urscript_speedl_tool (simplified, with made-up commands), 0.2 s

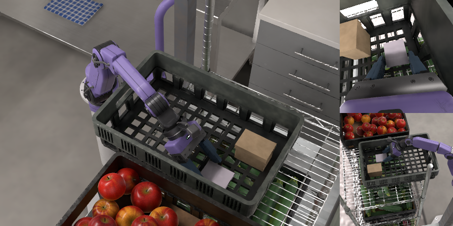R 91 1117 686, 59 68 -43, -59 0 -81, 64. Camera 1147, 0 79 61, 100 0 0

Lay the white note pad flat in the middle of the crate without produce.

speedl(in_tool([0.000, 0.000, 0.000, 0.00, 0.00, 0.00]), a=5)
rq_move(111)
